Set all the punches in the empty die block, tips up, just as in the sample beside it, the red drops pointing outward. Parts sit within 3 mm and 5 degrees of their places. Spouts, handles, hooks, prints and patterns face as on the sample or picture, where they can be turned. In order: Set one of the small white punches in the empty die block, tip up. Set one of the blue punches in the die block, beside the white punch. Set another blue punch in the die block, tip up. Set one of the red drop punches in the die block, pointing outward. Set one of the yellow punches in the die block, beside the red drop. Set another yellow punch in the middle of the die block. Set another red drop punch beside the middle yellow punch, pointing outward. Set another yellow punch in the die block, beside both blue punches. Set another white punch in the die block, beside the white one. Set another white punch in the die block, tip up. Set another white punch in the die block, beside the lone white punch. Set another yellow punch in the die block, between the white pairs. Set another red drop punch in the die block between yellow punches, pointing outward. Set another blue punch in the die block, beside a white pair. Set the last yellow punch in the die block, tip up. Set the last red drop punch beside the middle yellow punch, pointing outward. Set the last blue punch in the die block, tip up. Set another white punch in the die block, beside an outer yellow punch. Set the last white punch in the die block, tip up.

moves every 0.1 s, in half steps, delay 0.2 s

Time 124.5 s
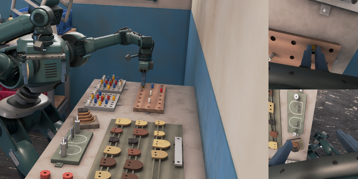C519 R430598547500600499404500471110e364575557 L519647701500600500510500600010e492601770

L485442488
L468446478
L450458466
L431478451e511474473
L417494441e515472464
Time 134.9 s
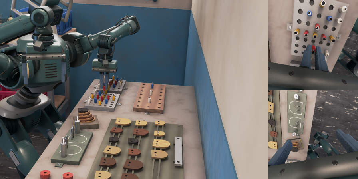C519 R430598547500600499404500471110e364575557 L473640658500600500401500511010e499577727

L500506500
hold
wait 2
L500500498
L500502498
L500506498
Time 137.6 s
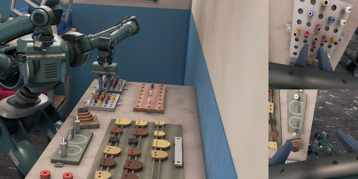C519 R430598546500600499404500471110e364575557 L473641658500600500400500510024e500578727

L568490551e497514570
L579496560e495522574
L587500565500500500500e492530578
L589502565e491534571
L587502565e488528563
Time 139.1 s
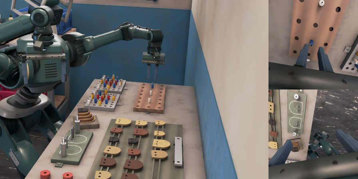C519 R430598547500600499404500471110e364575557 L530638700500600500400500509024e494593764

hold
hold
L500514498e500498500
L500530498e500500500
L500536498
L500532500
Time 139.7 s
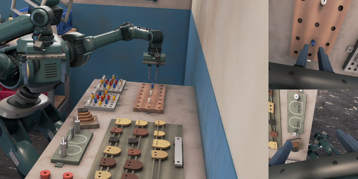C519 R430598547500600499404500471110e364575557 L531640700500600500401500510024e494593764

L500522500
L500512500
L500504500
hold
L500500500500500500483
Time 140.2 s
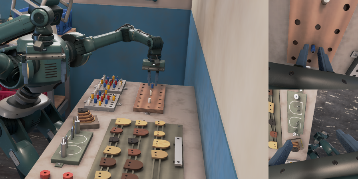C519 R430598547500600499404500471110e364575557 L531647699500600500401500510024e495595765

hold
hold
hold
hold
hold
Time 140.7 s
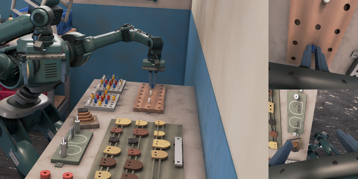C519 R430598547500600499404500471110e364575557 L531647699500600500401500510010e495595765

L500498500
L500484500
L498468500
L495452495
L487444490
L470448478
L452458466
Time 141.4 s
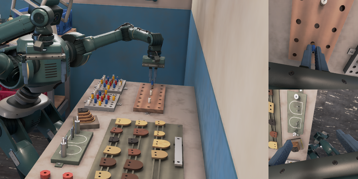C519 R430598547500600499404500471110e364575557 L530639699500600500401500510010e494592764

L435476452e502474482
L422494444
L417502439
L415502439
L417500439
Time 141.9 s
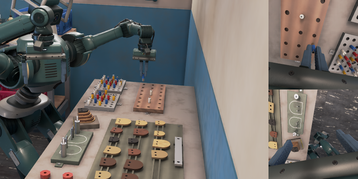C519 R430598547500600499404500471110e364575557 L514632687501600500401501510010e496587758

L417500439500498502500e510472449
L417500439e507468442
L419500442e506470438
L429506451e505478444
L444516461e506486452
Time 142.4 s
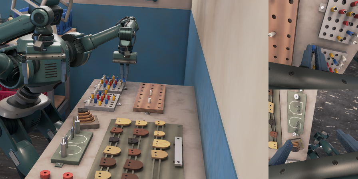C519 R430598547500600499404500471110e364575557 L493632673501600500400500509010e498581747

L463532475e508500467
L482544486e509512479
L493544495e507516489
L498532498e507512495
L500516500
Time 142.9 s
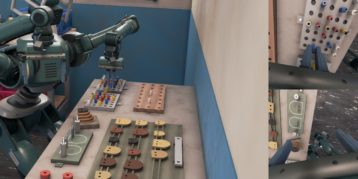C519 R430598546500600499404500471110e364575557 L480639663500600500400500509010e499579735

hold
hold
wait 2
L502502498
L502504498
L500506498
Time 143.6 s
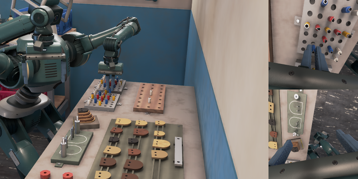C519 R430598547500600499404500471110e364575557 L479643663500600500400500509010e500580735

L500508500
L500510500
L500510500
L500508500
L500508500
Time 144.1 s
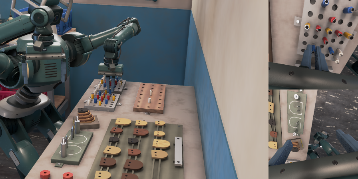C519 R430598547500600499404500471110e364575557 L480645663500600500400500509010e501581734

L500510500
L500510500
hold
hold
L500500500
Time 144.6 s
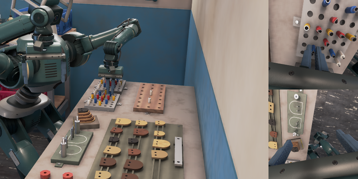C519 R430598547500600499404500471110e364575557 L480647663500600500400500509010e501582734

hold
hold
hold
L500500500500500500514
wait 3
L500492500
L500476500
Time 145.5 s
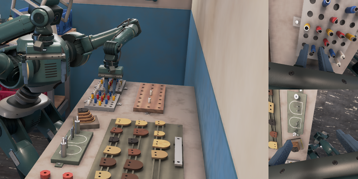C519 R430598547500600499404500471110e364575557 L480647663500600500400500509024e501582734

L504460500
L512454501
L526460505
L545474510
L565486516
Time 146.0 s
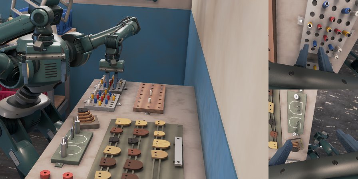C519 R430598547500600499404500471110e364575557 L481639663500600500400500510024e500580735

L580496520e499512528
L588500521e499512524
L588500519
L588502521
L590502521
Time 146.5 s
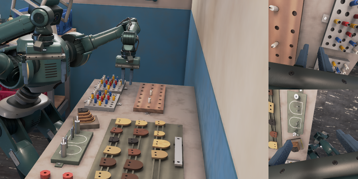C519 R430598547500600499404500471110e364575557 L501636668500600500400500509024e500582742

L586502521
L576506518
L563510514e502506498
L543512511500502498500
L524510505
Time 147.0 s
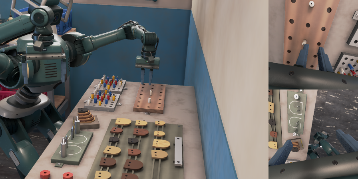C519 R430598547500600499404500471110e364575557 L524637673499600500400499509024e501587744

L510506501
hold
hold
L500516500
L500532500
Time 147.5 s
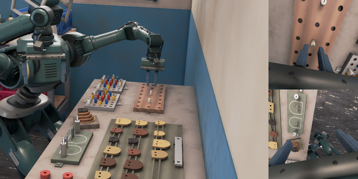C519 R430598547500600499404500471110e364575557 L528639674500600500401500510024e501588744

L500538500
L500530500
L500520500
L500512500
hold
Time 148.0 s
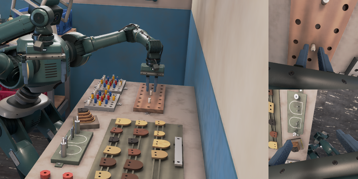C519 R430598547500600499404500471110e364575557 L528646674500600500401500510024e502591744

hold
L500500500500500500483
hold
hold
hold
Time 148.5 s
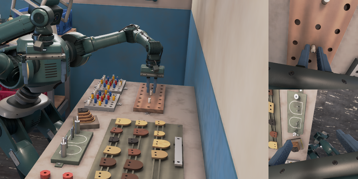C519 R430598547500600499404500471110e364575557 L528647674500600500401500510014e502591744

L500498500
L500484500
L498468500
L494452497e494476497
L487444494e493470495
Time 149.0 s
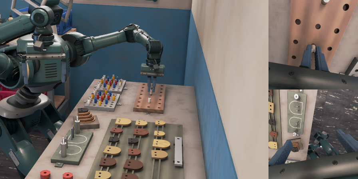C519 R430598547500600499404500471110e364575557 L528645674500600500401500510010e502591744

L469446486
L452458480
L433476472
L419494468
L414502465e498484482
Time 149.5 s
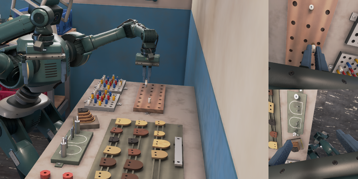C519 R430598547500600499404500471110e364575557 L520632671501600500401501510010e500585743

L414502463e497480475
L414500463e498480469
L418500466e498482466
L427506471500498502500e498486468
L442516477
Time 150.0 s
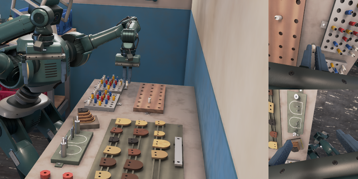C519 R430598546500600499404500471110e364575557 L497632661501600500401501510010e500580737

L464532485
L479544493
L490544497
L498532498
L500518500
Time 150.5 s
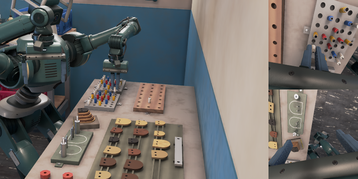C519 R430598547500600499404500471110e364575557 L485640657500600500400500509010e500580730

hold
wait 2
L502500500
L502502498
L502506498
L500508498
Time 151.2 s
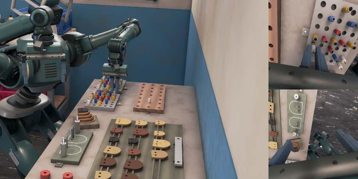C519 R430598547500600499404500471110e364575557 L485643657500600500400500509010e501582729

L500510500
L500510500
L500512500
L500508500
L500508500
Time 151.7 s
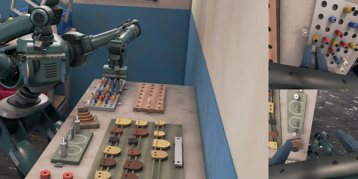C519 R430598547500600499404500471110e364575557 L485645656500600500400500509010e502583729

L500508500
L500506500
hold
hold
L500502500500502500514
hold
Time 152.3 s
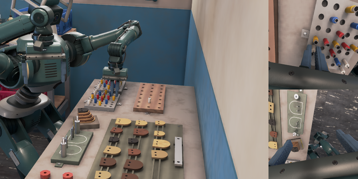C519 R430598547500600499404500471110e364575557 L485647656500600500400500509010e502584729

L500502500500500500500
hold
L500490500e496488501
L500470500
L506454499
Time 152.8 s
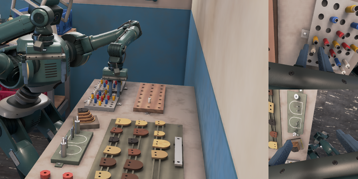C519 R430598547500600499404500471110e364575557 L485647656500600500400500510024e502583729

L514452498
L531462494
L552478490
L570490487e503506492
L587496483e504508486
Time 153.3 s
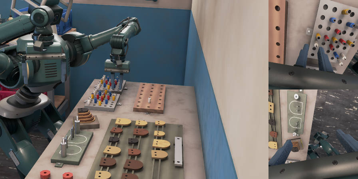C519 R430598547500600499404500471110e364575557 L489637656500600500400500510024e500580729

L593500483e506514481
L595502483e507514477
L589504483e505514472
L580506486e503512472
L562510488
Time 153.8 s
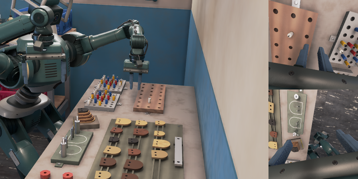C519 R430598547500600499404500471110e364575557 L511636651499600500400499510024e502583725

L541512493
L521510496
L508506499
hold
hold
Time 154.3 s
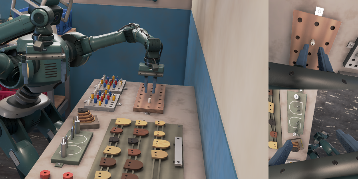C519 R430598547500600499404500471110e364575557 L525638649499600500400499510024e503586719

hold
L498514498
L498532498
L498538500
L500532500
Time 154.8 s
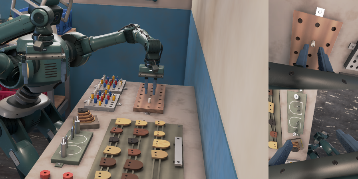C519 R430598547500600499404500471110e364575557 L525641648500600500400500510024e503587719

L500520500
L500512500
hold
hold
L500500500500500500483
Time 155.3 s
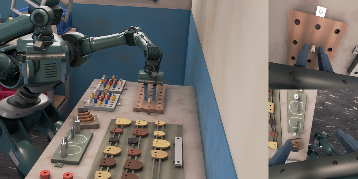C519 R430598547500600499404500471110e364575557 L525647648500600500400500510024e504590720

hold
hold
hold
hold
hold
L500498500
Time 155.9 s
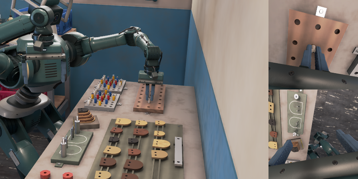C519 R430598547500600499404500471110e364575557 L525647648500600500400500510010e504590720

L500484500
L498466500
L492452499e492474499
L482444498e490468501
L462448495e489470505
L440458493e489474507
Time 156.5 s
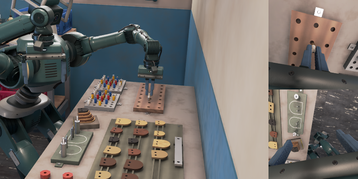C519 R430598547500600499404500471110e364575557 L524637648500600500400500510010e502585720

L418476492e491476507
L401492490e491480505
L393500489e492482497
L395504489e493484491
L409508489e494486487
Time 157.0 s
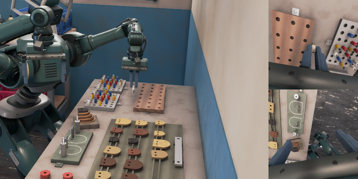C519 R430598547500600499404500471110e364575557 L504632646501600500400500510010e500580721

L428516493
L454530496
L474544497
L490544499
L498534500
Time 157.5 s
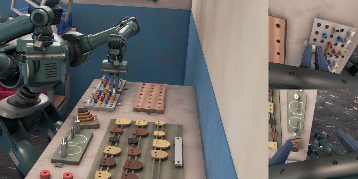C519 R430598547500600499404500471110e364575557 L484637644500600500400500510010e499578718

L500518500
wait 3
L500500500
L500502498
L500506498
L500508500
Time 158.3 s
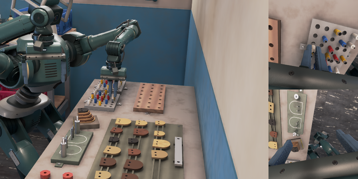C519 R430598547500600499404500471110e364575557 L484643644500600500400500510010e500581717

L500508500
L500508500
L500510500
L500510500
L500508500
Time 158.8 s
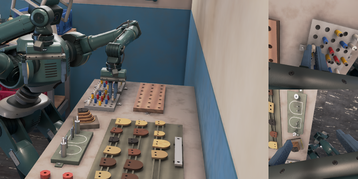C519 R430598547500600499404500471110e364575557 L484645644500600500400500510010e501582716

L500508500
L500506500
L500504500
hold
hold
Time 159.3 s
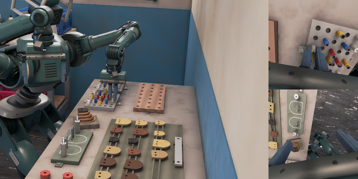C519 R430598547500600499404500471110e364575557 L484647644500600500400500510010e501583716

L500500500
hold
hold
hold
L500500500500500500514
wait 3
L500492500
L500474500
L498454502
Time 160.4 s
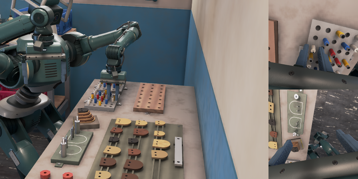C519 R430598547500600499404500471110e364575557 L484647644500600500400500510024e501583716

L495438507
L488428513
L479426524e483462524
L472430533
L467434538
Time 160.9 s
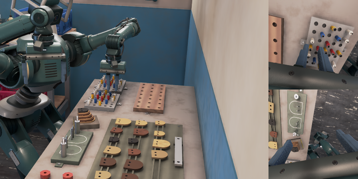C519 R430598547500600499404500471110e364575557 L482634646500600500400500510024e499578718

L467442538
L472452533
L479462526
L486474518
L491486511
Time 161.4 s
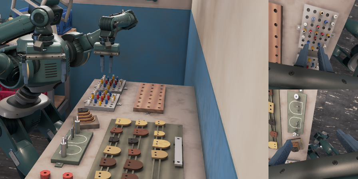C519 R430598547500600499404500471110e364575557 L474617655500600500401500510024e495570727

hold
hold
hold
hold
hold
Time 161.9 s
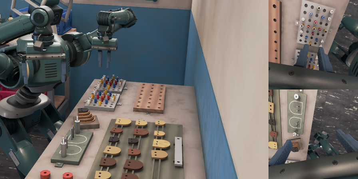C519 R430598547500600499404500471110e364575557 L472613658500600500400500510024e494569729

hold
hold
hold
hold
hold
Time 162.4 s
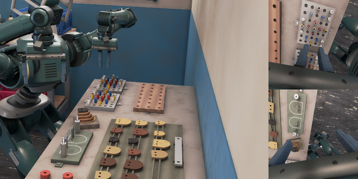C519 R430598547500600499404500471110e364575557 L472613658500600500401500510024e494569729

done
